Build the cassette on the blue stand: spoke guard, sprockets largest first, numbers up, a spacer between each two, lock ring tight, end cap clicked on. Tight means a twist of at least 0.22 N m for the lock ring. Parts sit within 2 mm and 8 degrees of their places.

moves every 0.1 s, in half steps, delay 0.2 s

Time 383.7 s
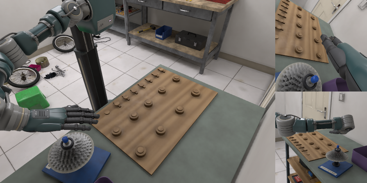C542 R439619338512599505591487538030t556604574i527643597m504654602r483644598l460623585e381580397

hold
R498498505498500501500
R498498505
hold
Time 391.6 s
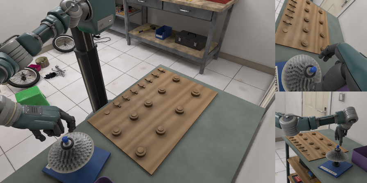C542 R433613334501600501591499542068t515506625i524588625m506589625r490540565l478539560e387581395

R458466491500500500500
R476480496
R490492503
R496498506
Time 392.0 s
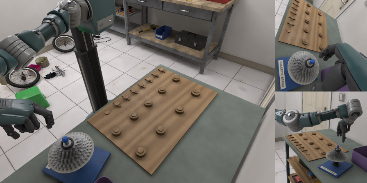C542 R422602329501600501590499543070t515504625i524589625m506590625r490540566l479539560e393576392

hold
hold
hold
hold
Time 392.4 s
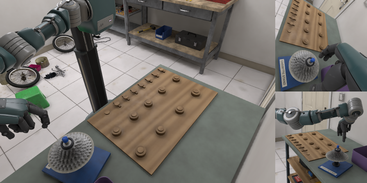C542 R421601329501600501590499543070t515504625i524589625m506590625r490540566l479539560e394574392

R500500509
R501500511
hold
hold
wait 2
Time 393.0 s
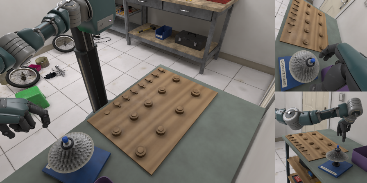C542 R421602329501600501590499543070t515504625i524589625m506590625r490540566l479539560e393574392

hold
hold
hold
hold
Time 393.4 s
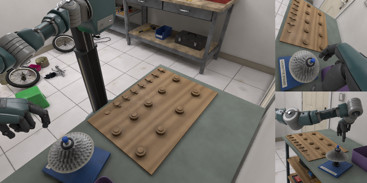C542 R421602329501600501590499543070t515504625i524589625m506590625r490540566l479539560e393574392

hold
hold
hold
hold
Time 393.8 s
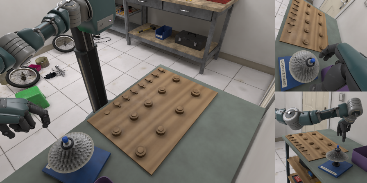C542 R421602329501600501590499543070t515504625i524589625m506590625r490540566l479539560e393574392

done
